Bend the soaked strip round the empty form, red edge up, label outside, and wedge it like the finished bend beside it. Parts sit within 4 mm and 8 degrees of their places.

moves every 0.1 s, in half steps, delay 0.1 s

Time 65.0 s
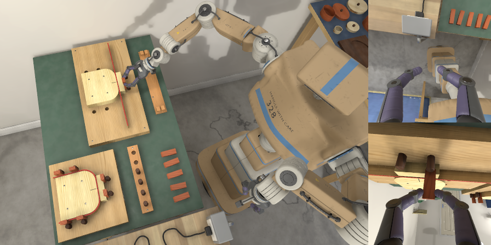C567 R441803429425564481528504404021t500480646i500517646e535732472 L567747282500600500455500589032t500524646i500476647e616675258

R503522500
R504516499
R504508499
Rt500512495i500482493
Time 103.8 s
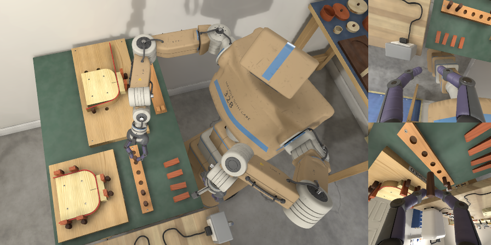C567 R460788333484586451592495461012t500487645i500516646e471721421 L533747290500600500447500585032t500524646i500476647e584675271

R474456620509524489500e498464581
R474464620511526491500
R472470624511528491500e510466579
R472474624511530491500e515464579
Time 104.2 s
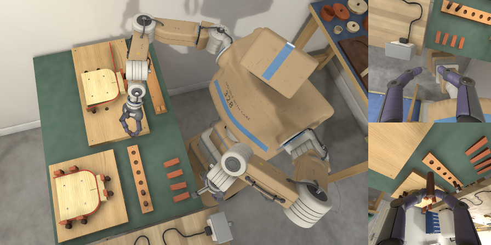C567 R453778361481590460582492443012t500487645i500516646e471713444 L533747290500600500447500585032t500524646i500476647e584675271

R472480624511532491500e523456575
R474488623511532491500e526462567
R473492621510534494500e528472563
R474498623510538494500e530478559
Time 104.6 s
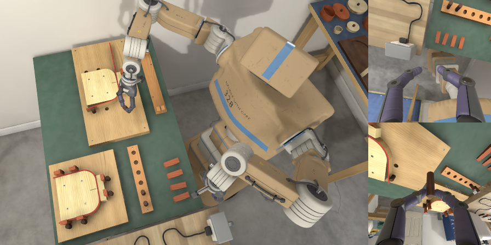C567 R446775388479593471565492425012t500487645i500516646e477705461 L533747290500600500447500585032t500524646i500476647e584675271

R472502624509540495500e530484553
R472504624510540497500
R473508621511542498500
R474514623513544500500
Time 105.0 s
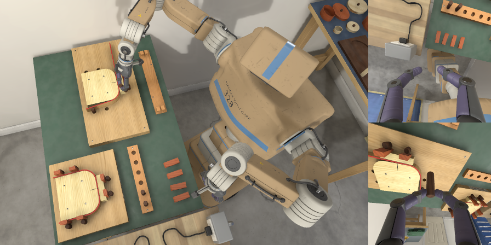C567 R439776416475596484540495409012t500487645i500516646e484706474 L533747290500600500447500585032t500524646i500476647e584675271

R474518617511546504500
R473522619511548504500
R473526619511550506500
R474530620511552509500
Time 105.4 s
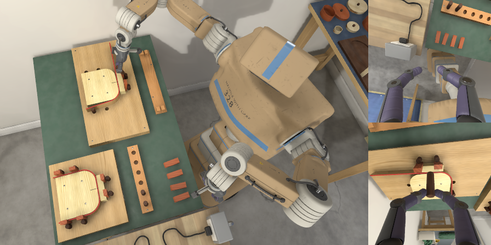C567 R433781442472596500507502400012t500487645i500516646e488712481 L533747290500600500447500585032t500524646i500476647e584675271

R474534617510554512500
R473538619510558515500
R473542613510562521500
R475546609511564525500
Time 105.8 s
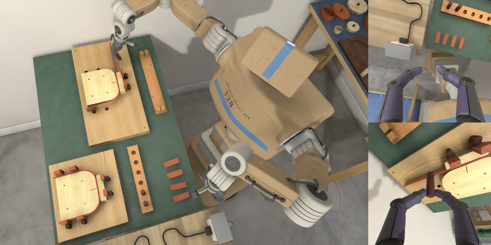C567 R428789465468593516471506404012t500487645i500516646e491716485 L533747290500600500447500585032t500524646i500476647e584675270

R479546592511560528500
R484546577509556529500
R489538549505544527500
R494532526504532523500
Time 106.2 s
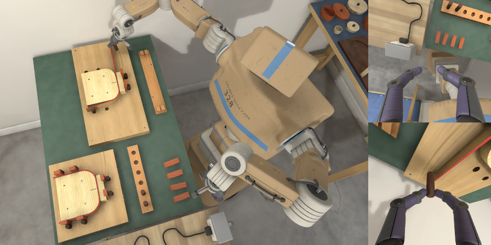C567 R422801487464585539429502430012t500487645i500516646e490721485 L533747290500600500447500585032t500524646i500476647e584675270

R498526510503518513500
R501520502
R503510497
R504502499
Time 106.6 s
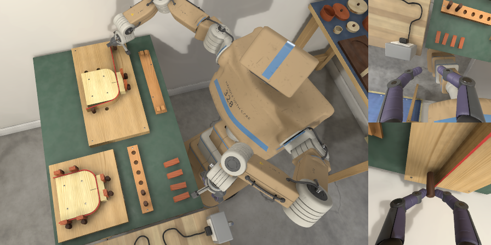C567 R421806490462581545421497439012t500487645i500516646e488722483 L533747290500600500447500585032t500524646i500476647e584675270

hold
hold
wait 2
R503494497
R505494496
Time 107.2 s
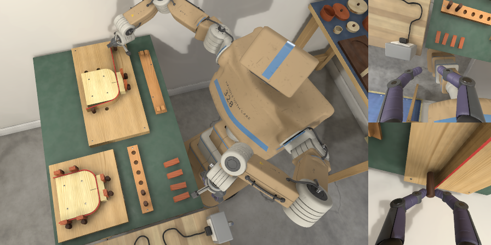C567 R421807490462581545421497438012t500487645i500516646e488722483 L533747290500600500447500585032t500524646i500476647e584675270

hold
R503496497i500464479
hold
hold
R478498493500492500500
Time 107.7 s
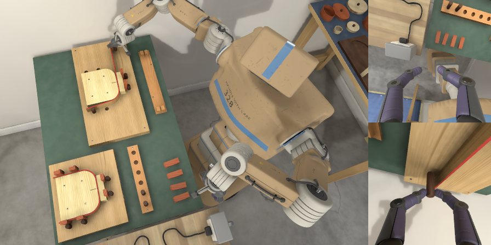C567 R422807489462581545421497438012t500487645i500516646e488722483 L533747290500600500447500585032t500524646i500476647e584675270

R453498488502482499500
R440498483502472499500
R436498478500462500500
R438496471500454500500e496512495
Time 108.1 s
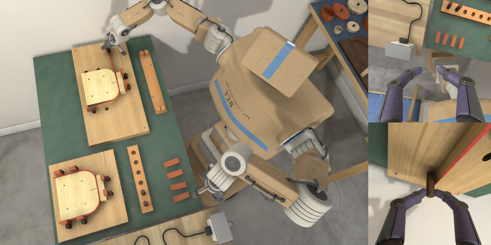C567 R411807486457581539432499427012t500487645i500516646e485722479 L533747290500600500447500585032t500524646i500476647e584675270

R440496464498446501500e497512497
R445496460500444503500
R448492452500444503500
R455494444501444502500
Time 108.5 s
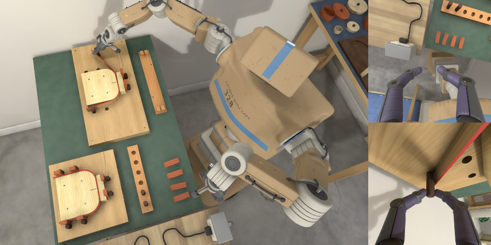C567 R397807478445581519465499406012t500487645i500516646e484724478 L533747290500600500447500585032t500524646i500476647e584675270

R461494439506444500500
R471494435513448500500
R478494432517452501500
R487494440518460503500
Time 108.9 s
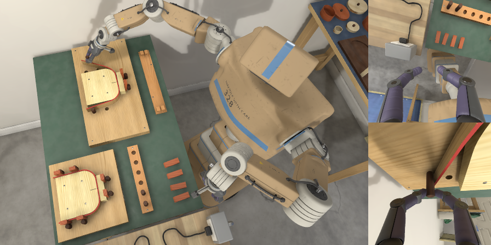C567 R389807465442581502504505400012t500487645i500516646e480725472 L533747290500600500447500585032t500524646i500476647e584675270

R495494451518468503500
R500494463513478502500
R501496473508486503500
R500496476504490502500e497512490
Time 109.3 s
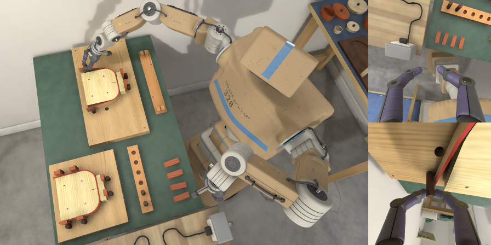C567 R387807455440580499525517405012t500487645i500516646e478724467 L533747290500600500447500585032t500524646i500476647e584675270

R500496479503492500500
R501496489
hold
hold
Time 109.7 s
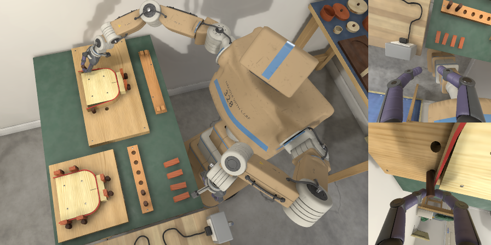C567 R386807452440580497530519407012t500487645i500516646e477726466 L533747290500600500447500585032t500524646i500476647e584675271

hold
R504496499
R505496496
R505498496
R505500496
R505502496
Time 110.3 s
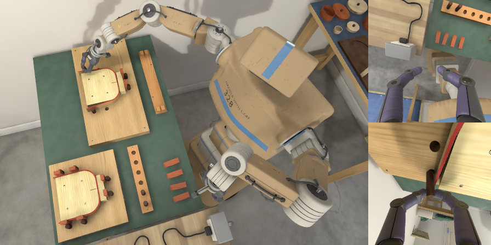C567 R386807451440580497530519407012t500487645i500516646e477726466 L533747290500600500447500585032t500524646i500476647e584675270

R506504495
hold
R507502496
R507504496
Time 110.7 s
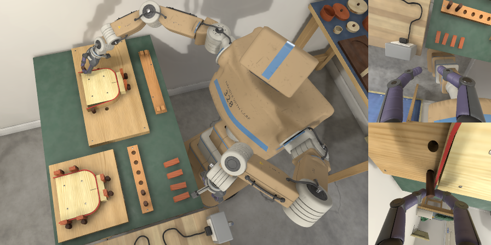C567 R386808451440580497530520407012t500487645i500516646e477726465 L533747290500600500447500585032t500524646i500476647e584675270

R507504496
R507504499496500498500
R504504505487500498500
R503504510482502494500
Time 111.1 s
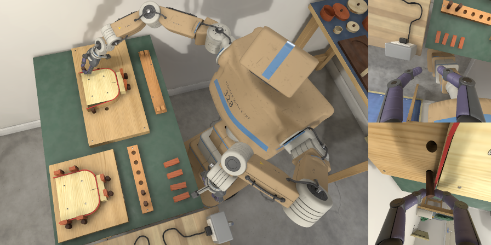C567 R386808450440580497530519407012t500487645i500515646e477727465 L533747290500600500447500585032t500524646i500476647e584675270

R503506513481502493500
R500506513481502493500
R502502511482502494500
R504500507485500497500t500522489i500464478
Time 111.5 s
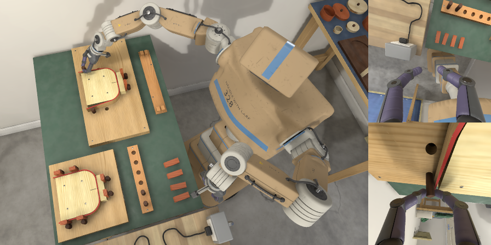C567 R385810452443581486530505405012t500487645i500516646e477729465 L533747290500600500447500585032t500524646i500476647e584675271

R505500503
R506500500
hold
hold
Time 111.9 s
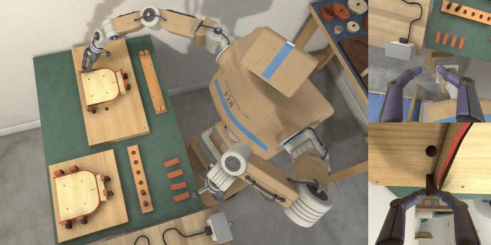C567 R385811453444581481530498405012t500487645i500515646e477731465 L533747290500600500447500585032t500524646i500476647e584675270

Rt500514494i500477489
Rt500502499i500496499
Rt500498500i500502500
Rt500497500i500504500
Rt500495500i500506500
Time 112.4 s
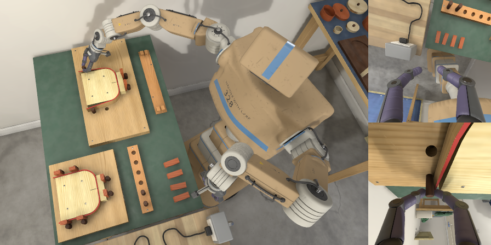C567 R386811453444581481530498405018t500483646i500517646e477731465 L533747290500600500447500585032t500524646i500476647e584675271

Rt500494500i500506501
Rt500494500i500503501
Rt500497500
R504490502497500500500
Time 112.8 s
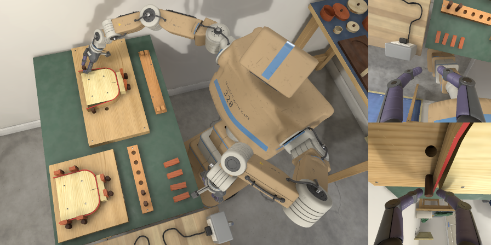C567 R386811453444581481530498405029t500477646i500522647e477731465 L533747290500600500447500585032t500524646i500476647e584675270

R505476503490500498500t500501500
R507466505486500496500
R505468503489500496500
R504476502492500497500
